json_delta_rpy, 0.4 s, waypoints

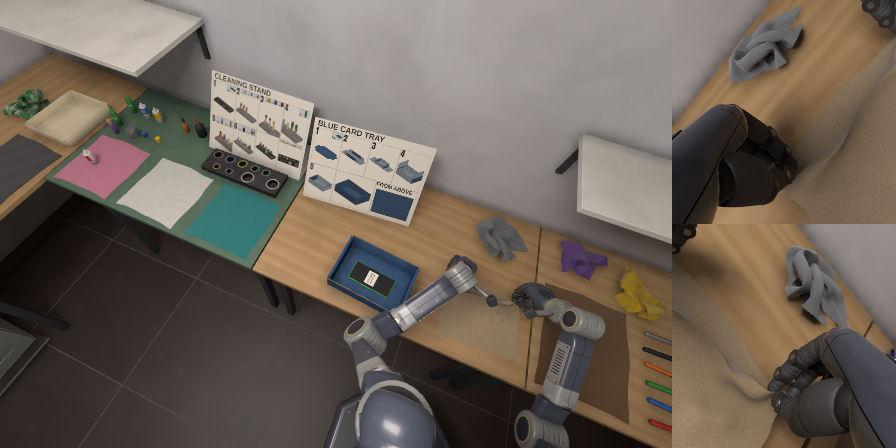R 566 -148 36, -2 0 -100, 95 32 -2, 0, tips 16 48 121, 24 57 125, 4 55 124, -12 52 121, -27 53 109. L 567 51 34, 0 0 -100, -93 37 0, 0, tips 15 -51 122, 21 -58 125, 4 -49 124, -13 -49 122, -27 -51 109. Base. Camera 61 334 1004, 48 15 -86, 37 -93 5

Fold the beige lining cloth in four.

{"right": {"position": {"x": 0.1, "y": 0.1, "z": -0.5}, "rotation": {"roll": 0.0, "pitch": -0.1, "yaw": 0.0}, "thumb": {"thumb_x": 3.6, "thumb_y": 23.2, "thumb_z": -13.3}, "index": {"index_x": -3.6, "index_y": -17.7, "index_z": -7.6}, "middle": {"middle_x": 1.0, "middle_y": -7.1, "middle_z": -3.4}, "ring": {"ring_x": 0.0, "ring_y": -0.1, "ring_z": 0.0}, "little": {"little_x": -0.1, "little_y": -0.1, "little_z": 0.0}}, "left": {"position": {"x": 1.4, "y": -2.6, "z": -1.1}, "grip": 0.03, "thumb": {"thumb_x": 0.0, "thumb_y": 18.1, "thumb_z": 1.9}, "index": {"index_x": -0.1, "index_y": -6.2, "index_z": 0.1}, "middle": {"middle_x": -0.1, "middle_y": -18.2, "middle_z": 3.0}, "ring": {"ring_x": 0.0, "ring_y": -12.0, "ring_z": -0.1}, "little": {"little_x": -0.2, "little_y": -16.0, "little_z": 0.0}}, "base": {"forward": 0.0, "left": 0.2, "turn_left": 0.0}}
